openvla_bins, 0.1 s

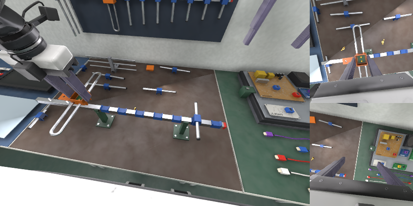R 348 -183 350, 0 62 78, 99 11 -8, 128. L -244 -24 380, 3 50 86, 99 13 -11, 43. Base. Head 8 52. Camera 434, 0 -62 -78

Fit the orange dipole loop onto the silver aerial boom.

128 128 128 128 128 128 255 128 129 128 128 128 128 66 128 128 128 128 128
